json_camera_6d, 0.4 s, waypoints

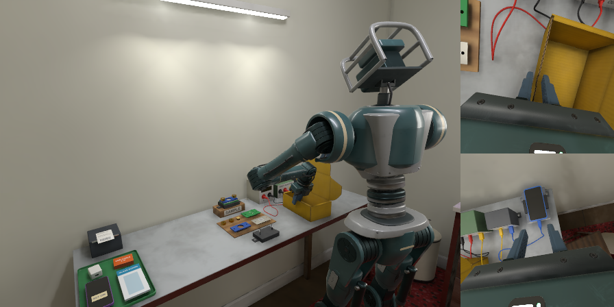R 601 42 1646, -21 77 60, 84 -17 51, 41. L 345 250 1330, -13 83 54, 89 -14 43, 19. Base. Camera 629, -4 -97 -23
{"right": {"position": [0.601, 0.042, 1.646], "rotation": [-0.494, -0.617, 0.613, 0.843, -0.165, 0.512], "gripper": 0.041}, "left": {"position": [0.345, 0.250, 1.330], "rotation": [-0.439, -0.537, 0.721, 0.889, -0.143, 0.435], "gripper": 0.019}, "base": [0.000, 0.000, 0.000]}

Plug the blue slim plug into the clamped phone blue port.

{"right": {"position": [0.601, 0.042, 1.646], "rotation": [-0.494, -0.617, 0.613, 0.842, -0.164, 0.513], "gripper": 0.041}, "left": {"position": [0.345, 0.244, 1.328], "rotation": [-0.440, -0.536, 0.721, 0.888, -0.141, 0.437], "gripper": 0.020}, "base": [0.000, 0.000, 0.000]}
